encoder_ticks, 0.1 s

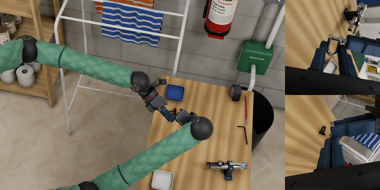R joints 39 -7 11 83 -144 111 173, 917 -114 173, 13 70 -70, -35 69 63, 2. L joints 62 27 -73 88 75 -43 -127, 901 -84 152, 32 -70 -64, -12 -70 70, 23. Torso joints 777. Camera 183 -776 1619, 38 47 -80, 83 -56 6
2489,1968,2169,2993,406,3309,4019,2,2758,2355,1222,3045,2903,1561,600,23,777

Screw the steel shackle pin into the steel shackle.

2488,1967,2169,2996,408,3308,4017,0,2759,2354,1221,3044,2903,1560,599,0,777
